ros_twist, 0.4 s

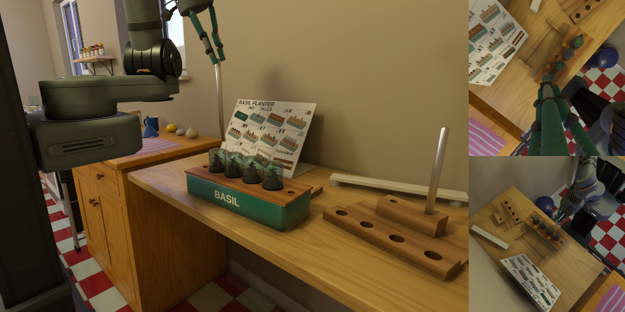R 439 -1 422, 29 -19 -94, -15 -98 16, 17. Base. Camera -111 -639 370, 66 69 -28, 72 -70 -2

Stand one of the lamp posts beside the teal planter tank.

twist: {linear: {x: -0.056, y: 0.136, z: -0.110}, angular: {x: 0.00, y: 0.00, z: -0.03}}
gripper: {position: 0.012}
cmd_vel: {linear: {x: 0.000, y: 0.000}, angular: {z: 0.000}}
